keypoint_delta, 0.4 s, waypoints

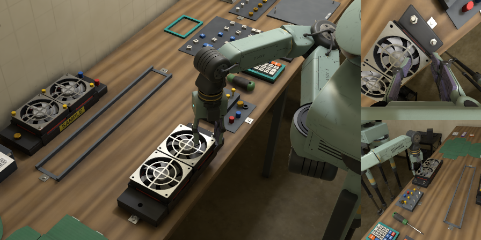R 80 942 944, 0 100 0, 98 0 21, 48. Base. Camera 1025, 0 68 73, 100 -1 0

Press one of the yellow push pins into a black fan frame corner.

R518495579533500490466500508 B500500500
